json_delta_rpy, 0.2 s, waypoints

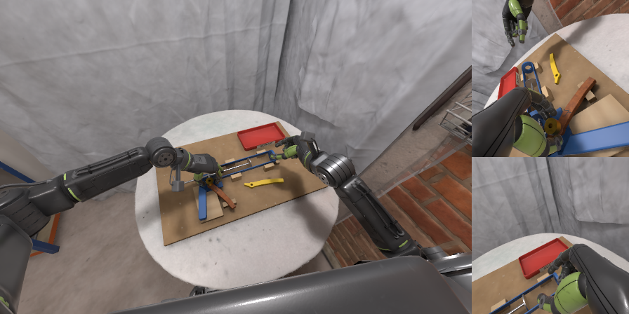R 467 -212 150, 42 62 -67, 82 -57 0, 22, tips 15 21 124, 16 73 125, 7 44 74, -10 40 66, -21 39 60. L 431 29 66, 0 0 -100, -22 98 0, 32, tips 15 -24 124, 24 -70 126, 6 -71 126, -10 -40 63, -22 -40 57. Base. Head -9 52. Camera 96 -12 625, 61 -10 -79, -16 -99 0

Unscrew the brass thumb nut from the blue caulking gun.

{"right": {"position": {"x": 0.0, "y": 0.0, "z": -0.1}, "thumb": {"thumb_x": -0.2, "thumb_y": -0.7, "thumb_z": 0.1}, "index": {"index_x": -0.1, "index_y": 0.1, "index_z": 0.0}, "middle": {"middle_x": 0.0, "middle_y": -0.7, "middle_z": -0.4}, "ring": {"ring_x": 0.0, "ring_y": 0.4, "ring_z": -0.4}, "little": {"little_x": 0.3, "little_y": 0.0, "little_z": -0.3}}, "left": {"position": {"x": 0.2, "y": 0.6, "z": -0.6}, "rotation": {"roll": 0.1, "pitch": 0.1, "yaw": -22.1}, "thumb": {"thumb_x": -0.2, "thumb_y": -0.3, "thumb_z": -0.1}, "index": {"index_x": 0.4, "index_y": 0.0, "index_z": -0.1}, "middle": {"middle_x": 0.0, "middle_y": 0.7, "middle_z": -0.1}, "ring": {"ring_x": 0.0, "ring_y": 0.0, "ring_z": 1.4}, "little": {"little_x": 0.5, "little_y": 0.1, "little_z": 1.3}}, "head": {"pan": -0.1, "tilt": -0.1}}
